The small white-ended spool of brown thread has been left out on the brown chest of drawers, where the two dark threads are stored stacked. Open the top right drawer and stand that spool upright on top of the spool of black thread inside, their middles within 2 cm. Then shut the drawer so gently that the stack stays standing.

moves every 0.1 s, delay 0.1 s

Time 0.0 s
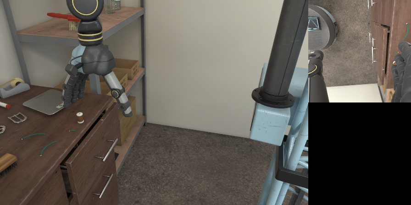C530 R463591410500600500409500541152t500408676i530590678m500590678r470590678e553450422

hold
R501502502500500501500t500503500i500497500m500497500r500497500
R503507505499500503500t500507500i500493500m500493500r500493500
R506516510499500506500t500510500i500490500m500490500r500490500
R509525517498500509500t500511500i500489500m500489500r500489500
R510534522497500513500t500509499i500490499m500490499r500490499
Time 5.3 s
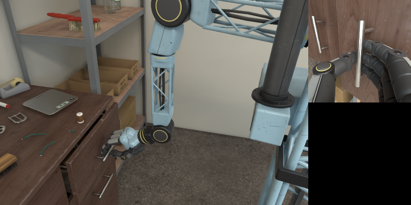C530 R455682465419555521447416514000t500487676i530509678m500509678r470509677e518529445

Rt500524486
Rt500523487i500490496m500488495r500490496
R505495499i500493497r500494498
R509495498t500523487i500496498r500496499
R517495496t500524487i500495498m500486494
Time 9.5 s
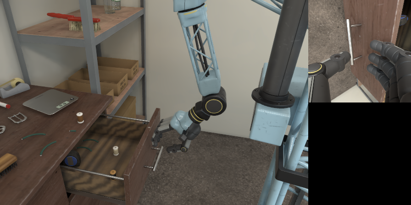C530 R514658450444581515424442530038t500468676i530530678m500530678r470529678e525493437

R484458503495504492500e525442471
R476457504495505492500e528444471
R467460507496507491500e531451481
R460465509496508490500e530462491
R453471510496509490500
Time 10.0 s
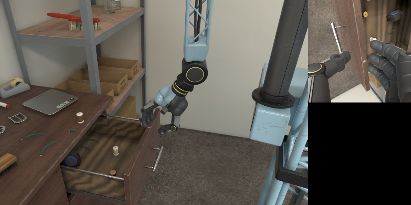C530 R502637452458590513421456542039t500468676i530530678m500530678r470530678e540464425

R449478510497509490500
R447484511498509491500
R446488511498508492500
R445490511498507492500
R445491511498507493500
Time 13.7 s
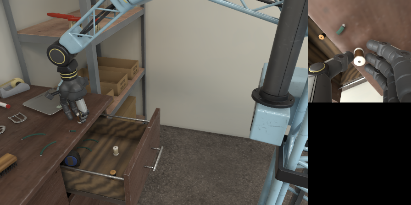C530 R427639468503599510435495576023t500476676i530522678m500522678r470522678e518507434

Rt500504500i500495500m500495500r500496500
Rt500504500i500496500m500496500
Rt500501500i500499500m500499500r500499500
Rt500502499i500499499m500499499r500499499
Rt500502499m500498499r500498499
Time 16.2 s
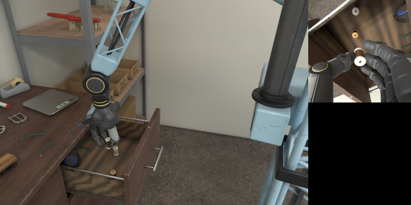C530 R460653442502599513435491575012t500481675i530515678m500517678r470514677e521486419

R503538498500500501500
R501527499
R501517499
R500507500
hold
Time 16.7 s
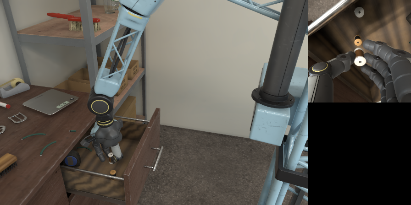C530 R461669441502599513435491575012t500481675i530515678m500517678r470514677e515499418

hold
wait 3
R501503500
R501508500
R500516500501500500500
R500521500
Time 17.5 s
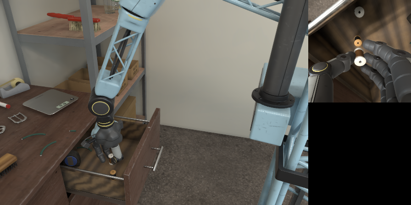C530 R461670441501599513435491575012t500481675i530515678m500517678r470514677e514501418

R500523500
R500520501500500501500
R500515500
R501510500
R501506500
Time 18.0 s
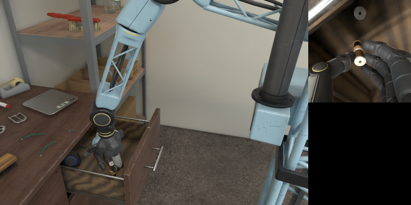C530 R461681441501599514435490575012t500481675i530515678m500517678r470514677e511510417

R500503500
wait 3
Rt500501500m500499500
Rt500501500m500499500
Rt500499500i500501500m500501500r500501500
hold
Rt500498500i500502500m500502500r500502500
Rt500498500i500502500r500502500
Rt500495500i500506500m500505500r500506500
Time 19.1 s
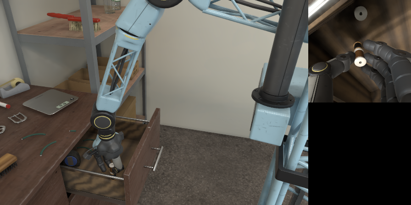C530 R461683441501599514435490575015t500480675i530516678m500518678r470516677e511511417

Rt500492500i500509500m500507500r500509500
hold
Rr500506500
Rm500502500
Rt500499501r500502501
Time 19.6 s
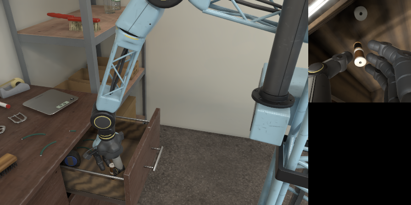C530 R461683441501599514435490575030t500472675i530525678m500525678r470525677e511511417

R501498500t500498501i500502500m500503500r500503501
R501495500
R500488500t500498500i500502500
R500479500
R500469501
R500460501500499501500
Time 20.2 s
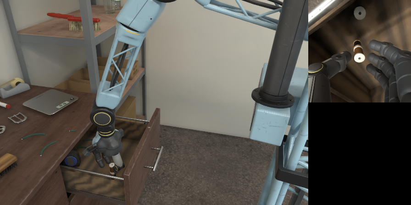C530 R461678441500599514435490575035t500470676i530528678m500528678r470528678e512507417

R502452503499496504500t500504500i500497500m500497500r500496500
R505448505499493506500t500505500i500495500m500495500r500495500
R513449507498491508500t500505500r500495500
R523455506497489511500t500501500i500501500m500499500r500499500
R535464507497488512500t500507498i500497499m500497499r500496499
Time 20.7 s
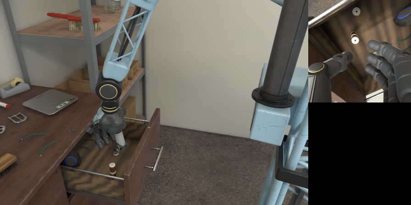C530 R463654443491599512429485569028t500474676i530524678m500524678r470524678e523484420

R545475506497488512500t500501500i500499500m500499500r500498500
R552485504497489511500t500504499m500498500r500498500
R556493503497489511500t500509497i500495499m500495499r500495499e530482528
R557499503497489511500t500500501i500499500m500499500r500501500e524491528
R557505503497489510500t500498501r500501500e520499532
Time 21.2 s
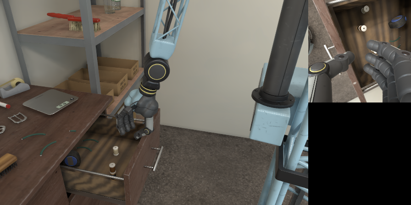C530 R486641446468595504421471554020t500478675i530522678m500522678r470521678e541466433

R554511504499490510500i500501501e511510531
R549519503501490510500e498522526
R538529503505492509500e485536523
R525538504508494508500e477549521
R515543506511496507500e476556522
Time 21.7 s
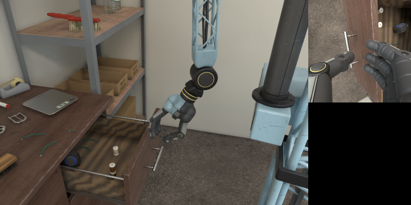C530 R513651447449586498419453537021t500477676i530522678m500521678r470521678e541479449

R505545505513497505500e476559517
R498544505513499505500e479559516
R491540504511500505500e479555507
R488534504509500505500t500501500i500498500m500499500r500498500e479549498
R486526502506500505500t500502500r500499500e483539495
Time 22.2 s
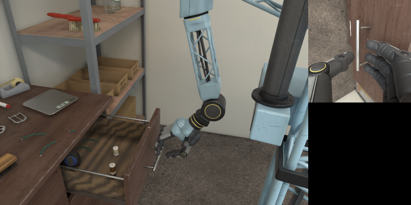C530 R514671450441580512423441523022t500477676i530522678m500522678r470521678e532503455

R489518502504500505500t500507498i500496499m500497499r500496499
R493510502502500504500t500499500i500499500m500501500r500501500
R496505501501500503500t500505498i500497499m500498499r500497499
R498502500t500498501i500501500m500500501r500500501
hold
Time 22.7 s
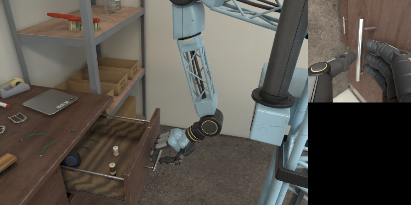C530 R509680452435575517428433519018t500479675i530519678m500520677r470520677e527517455

hold
Rt500500501i500499500m500499500r500498500
Rt500504501i500496501m500495500r500495500
Ri500496500r500494500
Rt500505500i500495500m500495500r500495500
R500500500t500506500i500494500m500495500r500499500
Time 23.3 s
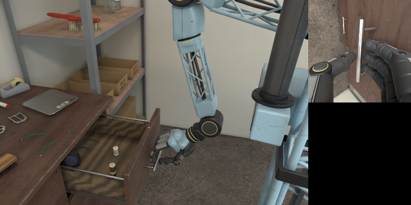C530 R509680452435574517428433519013t500481676i530517678m500517678r470516678e527517455

Rt500501499i500498500m500498500
Rt500512495i500495498m500494498r500492497
Rt500522489i500489495m500489495r500486495
Rt500529485i500485493m500485493r500483493
hold
hold
Rr500484493
hold
hold
R501499499
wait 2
R498499500
R495499501
R488499503
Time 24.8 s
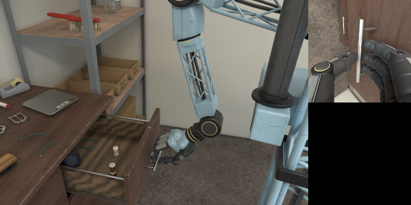C530 R509680452435574517428433519007t500484676i530514678m500514678r470514678e527517455

R481499505
R474499507
R469499508
R464499509e495494490
R461499510
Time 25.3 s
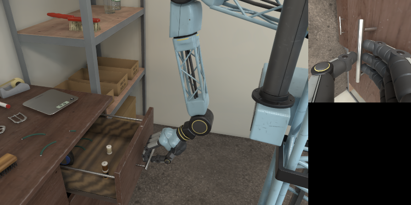C530 R499680454435575517428433519007t500484676i530514678m500514678r470514678e527515453

R460499510
R460499510
R460499510
R461499510
R462499509
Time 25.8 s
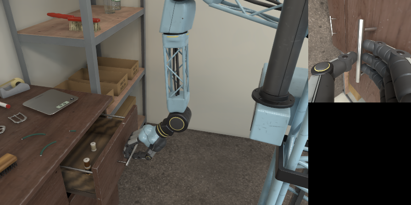C530 R479680459435575517428433519007t500484676i530514678m500514678r470514678e525513450

R463499509e495502493
R465499508
R467499508
R471499507
R474499506
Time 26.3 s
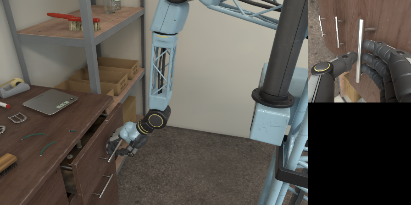C530 R461680464436575517428433519007t500484676i530514678m500514678r470514678e523514447

R478499505
R482499504
R485499503
R487499502
R489499502
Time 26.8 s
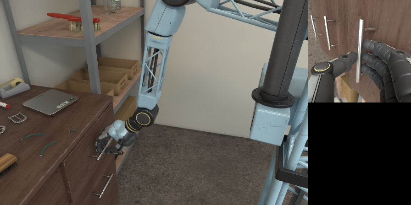C530 R450680467435575517428433519007t500484676i530514678m500514678r470514678e522517447

R492499501
R495499500
R495499500
R494499500
R494499501
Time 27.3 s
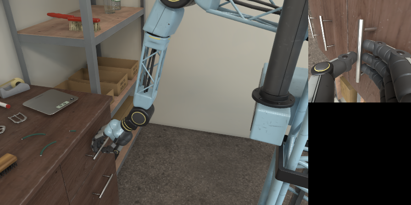C530 R447680468436575517428434519007t500484676i530514678m500514678r470514678e522518447

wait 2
Rt500514494i500493497m500493497r500492497
Rt500501500i500499500m500499500r500499500
Rt500499500i500501500m500501500r500501500
R495500500
Rt500502499i500502500m500502500r500502500
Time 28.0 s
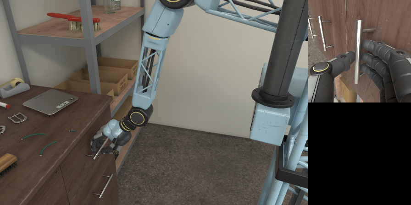C530 R445680468435575516428433519011t500480677i530513677m500513677r470513678e522518446

Rt500502499i500503500m500503500r500503500
Rt500499498i500505500m500505500r500505500
Rt500499498
hold
hold
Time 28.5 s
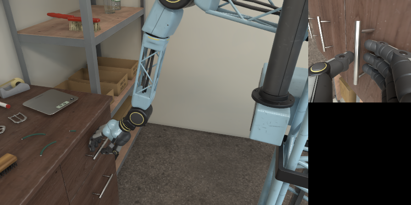C530 R445680468435574517428433519018t500477676i530519677m500518677r470518678e521518446

R502498500t500498499i500504500m500504500r500504500
R505495499t500494499i500507500m500507500r500508500
R511489498t500489499i500510500m500510500r500511500
R518483495t500487500i500512501m500512501r500512501
R526478493t500488501i500512501m500512501r500512501
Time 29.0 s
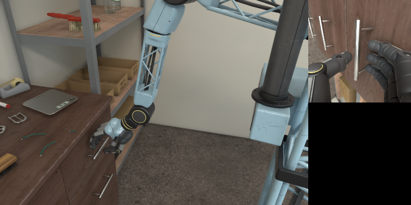C530 R448677467435574517428433519033t500470675i530527677m500526677r470527678e522515446

R533474491t500489501i500512500m500513500r500512500e508469496
R539472490t500489501i500512500m500512500r500512500
R541472489t500491501i500510500m500510500r500510500
R540474490t500493500
R536477490
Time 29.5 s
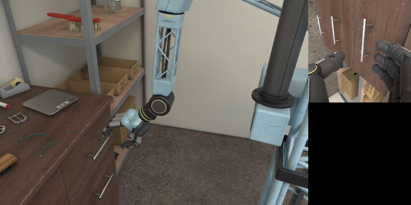C530 R467663463435574517428433519065t500455676i530543678m500543678r470543678e527499446

R528482492
R519488495
R511493497
hold
hold
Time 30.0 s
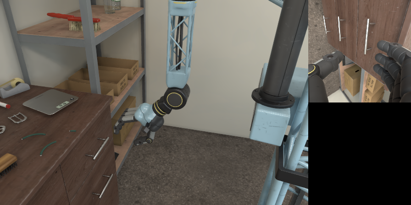C530 R478656460435574517428433519070t500452676i530545678m500545678r470545679e532489446

hold
hold
hold
hold
hold
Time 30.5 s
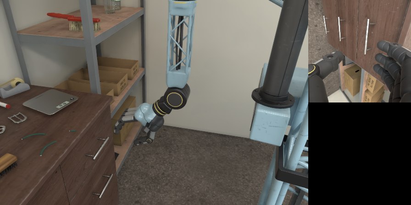C530 R478656459435574517428433519070t500452676i530545678m500545678r470545679e533489446

hold
hold
hold
hold
hold
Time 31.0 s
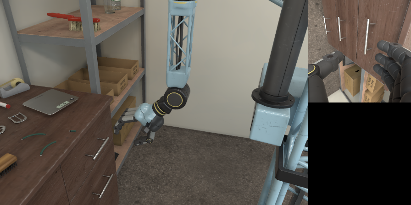C530 R478656459435574517428433519070t500452676i530545678m500545678r470545679e533489446

done
